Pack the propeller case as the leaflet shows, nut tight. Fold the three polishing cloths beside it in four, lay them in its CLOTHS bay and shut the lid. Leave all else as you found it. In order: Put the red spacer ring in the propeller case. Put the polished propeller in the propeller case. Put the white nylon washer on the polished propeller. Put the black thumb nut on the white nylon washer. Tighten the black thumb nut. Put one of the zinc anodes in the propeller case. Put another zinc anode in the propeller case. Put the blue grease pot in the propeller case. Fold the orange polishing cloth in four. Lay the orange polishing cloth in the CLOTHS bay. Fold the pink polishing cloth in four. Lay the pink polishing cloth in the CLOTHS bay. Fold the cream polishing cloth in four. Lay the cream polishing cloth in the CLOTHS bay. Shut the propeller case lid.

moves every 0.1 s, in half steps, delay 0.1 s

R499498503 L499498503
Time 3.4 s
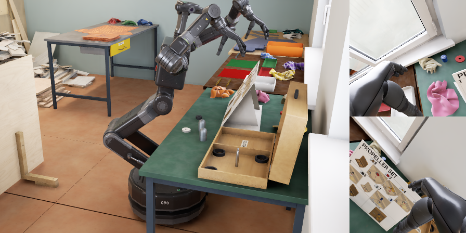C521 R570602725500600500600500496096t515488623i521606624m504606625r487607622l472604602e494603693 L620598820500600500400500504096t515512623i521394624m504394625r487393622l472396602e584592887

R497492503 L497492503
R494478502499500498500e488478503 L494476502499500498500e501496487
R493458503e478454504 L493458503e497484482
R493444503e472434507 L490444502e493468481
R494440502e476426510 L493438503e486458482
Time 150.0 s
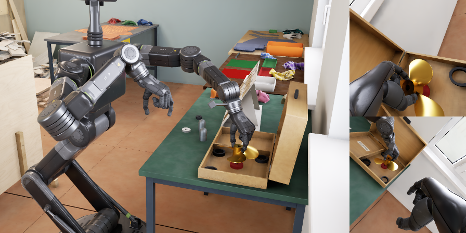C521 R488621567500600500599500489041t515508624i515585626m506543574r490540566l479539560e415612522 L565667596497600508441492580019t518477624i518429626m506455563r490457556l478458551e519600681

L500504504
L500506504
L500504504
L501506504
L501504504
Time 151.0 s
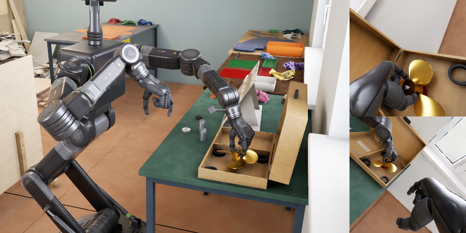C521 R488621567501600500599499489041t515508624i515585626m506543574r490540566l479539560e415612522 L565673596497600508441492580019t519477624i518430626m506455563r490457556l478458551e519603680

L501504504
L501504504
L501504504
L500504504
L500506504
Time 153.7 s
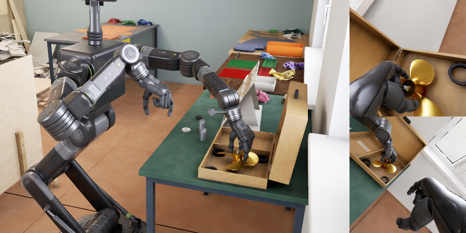C521 R488621567500600500599500489041t515508624i515585626m506543574r490540566l479539560e415612522 L565675595497600508441492580038t515490625i515417626m506457574r490459563l479461557e519605680

hold
L500498504
Lr500501501
hold
L500496504
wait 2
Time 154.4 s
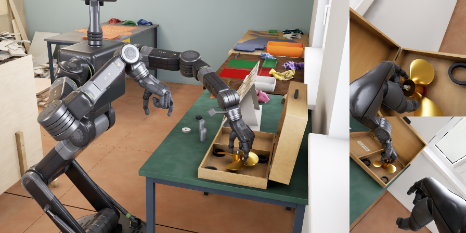C521 R488621567500600500599500489041t515508624i515585626m506543574r490540566l479539560e415612522 L565675596497600508441492580038t515490625i515417626m506457574r490460566l479461559e519605680

L499482503
L498462505
L497436510
L494426517
L486426531498502501500e511450543
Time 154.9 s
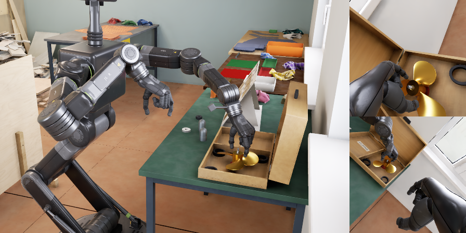C521 R488621567500600500599500489041t515508624i515585626m506543574r490540566l479539560e415612522 L565669596498600508441492580038t515490625i515417626m506457574r490460566l479461559e519601682

L478438547498504501500e512450562
L472450565496504500500e512454584
L467458575495506498500
L464466583496506500500
L460470585496506500500
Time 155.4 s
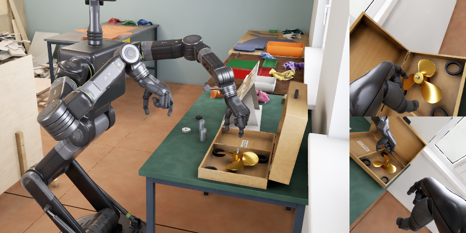C521 R488621567500600500599500489041t515508624i515585626m506543574r490540566l479539560e414612522 L560654608499600505443495582038t515490625i515417626m506457574r490460566l479461559e522589700

L461472586496506500500
L459474587496506500500e483480599
L457482588496506501500
L457488586498506501500
L457494586498506501500
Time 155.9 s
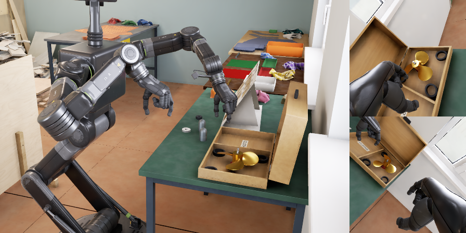C521 R488621567500600500599500489041t515508624i515585626m506543574r490540566l479539560e415613522 L552648627501600501447499585038t515490625i515417626m506457574r490460566l479461559e520584725

L455498587501506502500
L453502587501506502500e463506586
R499498503 L452502586e458506583
L453502583500504500500e452508581
L454504585501506502500
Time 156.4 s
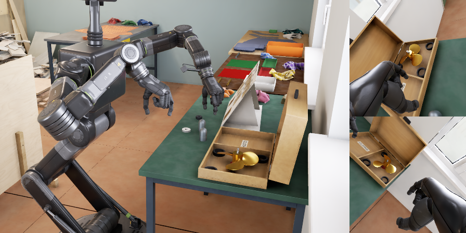C521 R488621567501600500599499489041t515508624i515585626m506543574r490540566l479539560e414612522 L540647650500600500451500587038t515490625i515417626m506457574r490460566l479461559e511586748

L454502585501506502500
L454502585501506502500
L453506583
L454510580501504502500
L457520577500504500500
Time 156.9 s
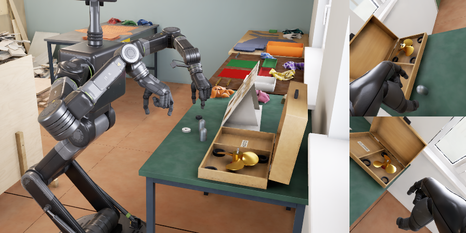C521 R488621567501600500599499489041t515508624i515585626m506543574r490540566l479539560e415612522 L528649671500600500455500589038t515490625i515417626m506457574r490460566l479461559e495592768

L461530569
L467542558503502501500
L473546547
L482542535
L486532525500500500500
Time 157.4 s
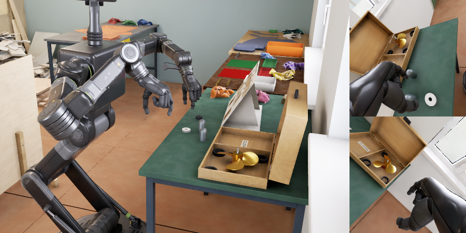C521 R487621568501600500599499489041t515508624i515585626m506543574r490540566l479539560e415612522 L519657688500600500457500590038t515490625i515417626m506457574r490460566l479461559e478601780

L493516514
L498506505
hold
hold
hold
hold
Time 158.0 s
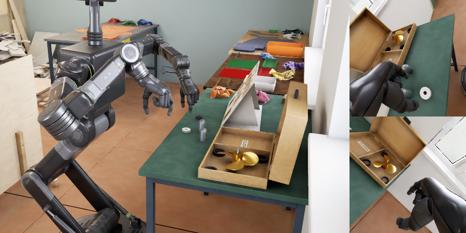C521 R488621567501600500599499489041t515508624i515585626m506543574r490540566l479539560e415612522 L517661691500600500457500590038t515490625i515417626m506457574r490460566l479461559e473603782

hold
L501498497
hold
L501500497
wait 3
Li501499500m500500501
Lt499505501i502493501m499499512
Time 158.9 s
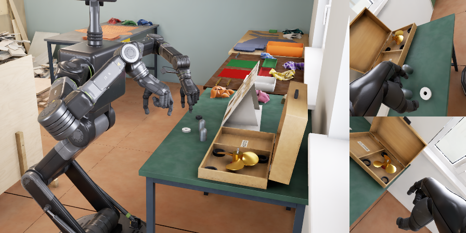C521 R488621568501600500599499489041t515508624i515585626m506543574r490540566l479539560e415612522 L517661691500600500457500590038t515490625i515417626m506457574r490460566l479461559e474603782

Lt499513500i505486500m498485535
Lt500519499i506484500m499463547
Lt500517498i506484498m501442538
Li505490498m502456519
Lm502472502
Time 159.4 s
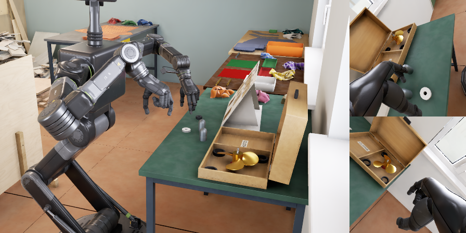C521 R488621567501600500599499489041t515508624i515585626m506543574r490540566l479539560e415612522 L517662691500600500457500590089t515509624i522396625m505413626r490460566l479461559e474603782

Lm500488499
Lm500493499
hold
hold
L502502499500506500500t500492502i500503501m500503500
L502506499500514500500t500486501i500509501m500509499
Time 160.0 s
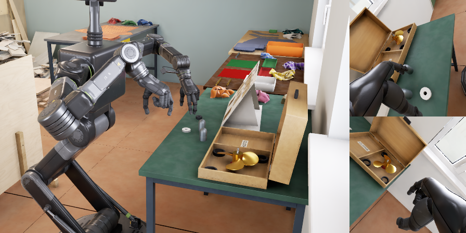C521 R488621567501600500599499489041t515508624i515585626m506543574r490540566l479539560e415612522 L517662691500600500457500590096t515512623i524394624m506394626r490460566l479461559e474603782

L502512499500522500500t500484501i500511501m500511500
L499516498500528500500t500488500i500512500m500512500
L499520498500532500500t500496500i500511500m500512500
L499520498500532500500t500497500i500501500m500501500
L500518500500530500500t501487500i499504501m500504500r500500499l500500499
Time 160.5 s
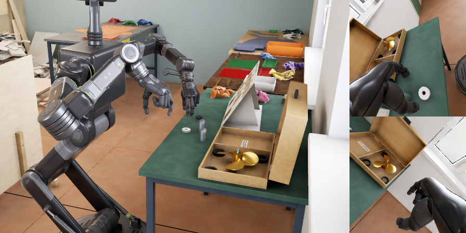C521 R488621567501600500599499489041t515508624i515585626m506543574r490540566l479539560e415612522 L517665691500600500475500597070t515495624i524409625m506409625r490460566l479461559e476602781

L500518500500530500500t500497500i500502500r500500501l500500501
L500520500500530500500t500493500i500504500m500506500r500500499l501500500e525492488
L499524498500528500500t501483497i499511499m500512498r500499498l501499498e526490485
L502528499500520500500t500504500i500501500m500501500r499500500l501500500
L500534500500514500500r500500501l500500501
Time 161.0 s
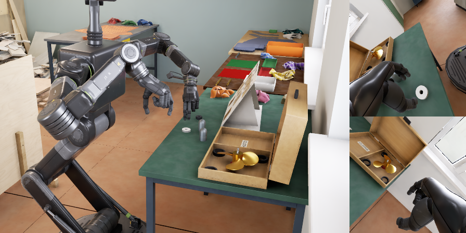C521 R488621567501600500599499489041t515508624i515585626m506543574r490540566l479539560e415612522 L517671691500600500503500600046t516480624i523418626m506419624r490459564l479461558e482600778

L500540500500508500500m500495501
L500542500
L500542500
L500538500500500500500
L500530500
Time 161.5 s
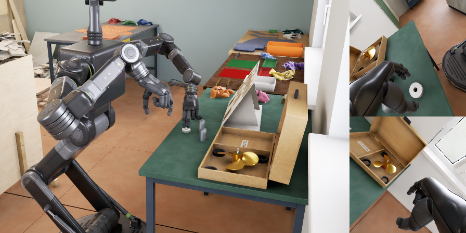C521 R488621567501600500599499489041t515508624i515585626m506543574r490540566l479539560e414612522 L518681691500600500508500600063t515492625i524414626m506414625r490460566l479461560e486601775

L499522498
hold
L500502500
hold
hold
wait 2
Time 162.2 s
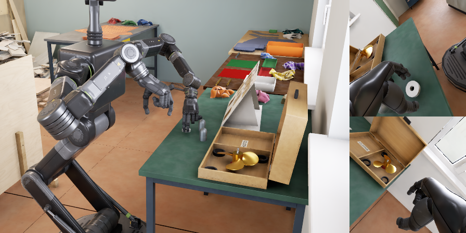C521 R488621567501600500599499489041t515508624i515585626m506543574r490540566l479539560e414612522 L517685691500600500508500600063t515492625i524414626m506414625r490460566l479461560e488602774

L500500500
L500502500
L500506500
L499506498
L497506499
L497504499
L500504500
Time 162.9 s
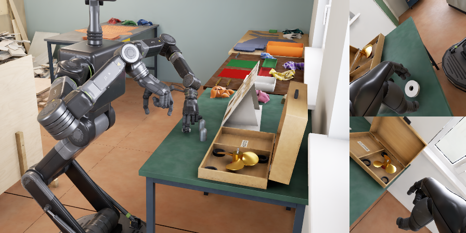C521 R488621567501600500599499489041t515508624i515585626m506543574r490540566l479539560e414612522 L518687691500600500508500600063t515492625i524414626m506414625r490460566l479461560e489602774

L500504500
L500506500
L500506500
L500498500
hold
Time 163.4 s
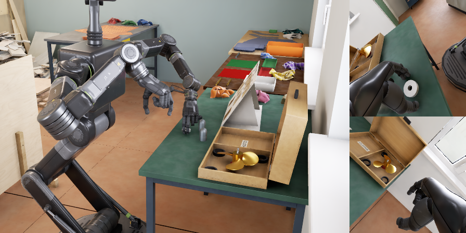C521 R488621567501600500599499489041t515508624i515585626m506543574r490540566l479539560e415612522 L517688691500600500508500600062t515492625i524415626m506415625r490460566l479461560e489603773

Lm500499500
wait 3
Lt500499500m500501500
Lt500495500i500503500m500505500
hold
Li500503500m500505500
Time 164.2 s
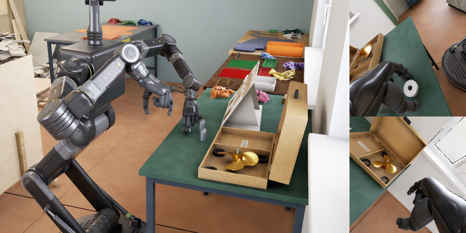C521 R488621567501600500599499489041t515508624i515585626m506543574r490540566l479539560e414612522 L517688691500600500508500600059t515490625i524416626m506416625r490460566l479461560e489603773

Lt500496500i500504500m500505500
Lt500496500i500504500m500505500
Lt500496500i500504500m500505500
Lt500496500i500505500m500505500
Lt500496500i500505500m500505500
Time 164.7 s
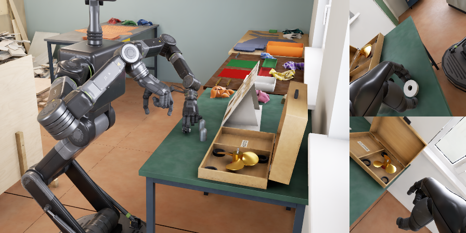C521 R488621567501600500599499489041t515508624i515585626m506543574r490540566l479539560e414612522 L517688691500600500508500600047t515484625i524421626m506424625r490460566l479461560e489603773

Lt500496500i500506500m500505500
Lt500496500i500506500m500505500
Lt500496500i500507500m500505500
Lt499500500i500507500m501500500
Lt500498499i500502499m500501499
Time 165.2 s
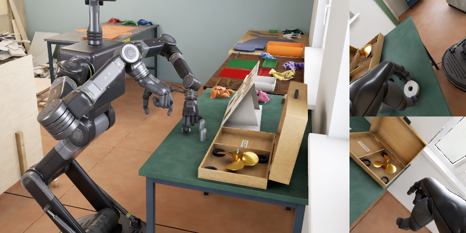C521 R488621567501600500599499489041t515508624i515585626m506543574r490540566l479539560e414612522 L517688691500600500508500600037t515481625i524429626m506430626r490460566l479461560e489603773

Lt500493499i500503499m500503499r500500499l500500499
Lt501487498i499504499m499505499r500500497l500500497
Li499505499l501500497
Li499506499m500505499r500500497
Lt501489498r500500497l501499497
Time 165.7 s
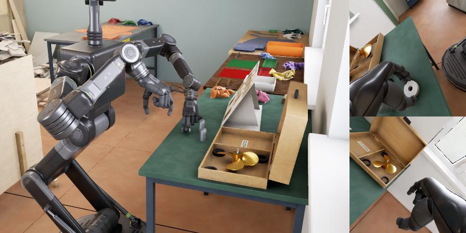C521 R488621567501600500599499489041t515508624i515585626m506543574r490540566l479539560e414612522 L517688691500600500508500600035t515480624i524429626m506430625r490460563l479461557e489603773

Lt501488498m500506498
Lr500500497
Li499507499r500500497l500500498
L500492500l500500498
L500474500r500499497l500500498
L500450500i499507498l500499498
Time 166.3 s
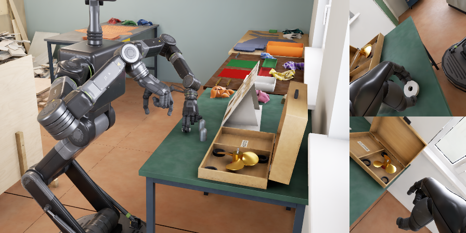C521 R488621567501600500599499489041t515508624i515585626m506543574r490540566l479539560e414612522 L517687691500600500508500600035t515480624i524430626m506431625r491460559l479460553e489603774

L499426498
L503412492
L507414480500496500500r499499499l500499499
L515428466500494500500
L526442447500490500500
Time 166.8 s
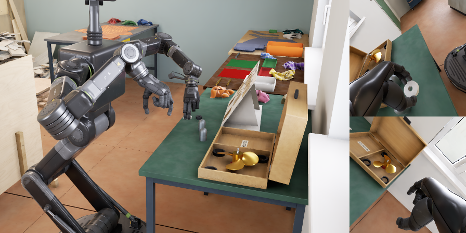C521 R487621568501600500599499489041t515508624i515585626m506543574r490540566l479539560e414612522 L518669688500600500506500600035t515480625i524430625m506431625r490459556l478459551e485600776

L535454430500488500500e558474458
L539464420500486500500e567468446
L540468417500484500500e566468439
L542468415498484501500e564470434
L542468415498484501500
